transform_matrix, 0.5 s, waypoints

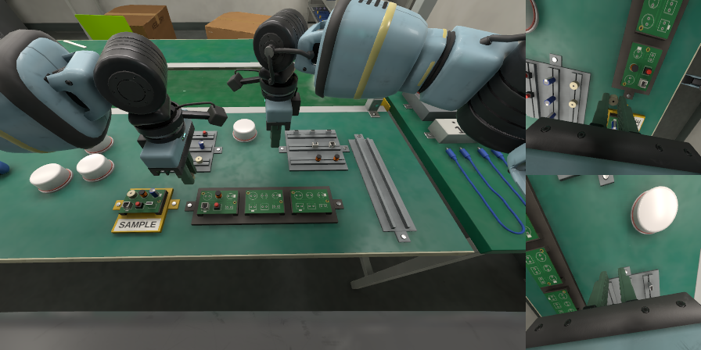R 580 -29 64, -1 0 -100, 100 2 -1, 19. L 469 153 70, 1 0 -100, -100 -1 -1, 16. Base. Head 0 54. Camera 231 0 399, 58 0 -81, 0 -100 0
right matrix: -0.015 1.000 -0.008 0.580 1.000 0.015 -0.001 -0.029 -0.001 -0.008 -1.000 0.064; gripper: 0.019
left matrix: 0.013 -1.000 0.007 0.469 -1.000 -0.013 -0.002 0.153 0.002 -0.007 -1.000 0.070; gripper: 0.016
base: 0.000 0.000 0.000
head: -0.001 0.948

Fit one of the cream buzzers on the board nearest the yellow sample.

right matrix: -0.013 1.000 -0.007 0.649 1.000 0.013 -0.003 -0.092 -0.003 -0.007 -1.000 0.045
left matrix: 0.012 -1.000 0.004 0.443 -1.000 -0.012 -0.004 0.122 0.004 -0.004 -1.000 0.049; gripper: 0.013
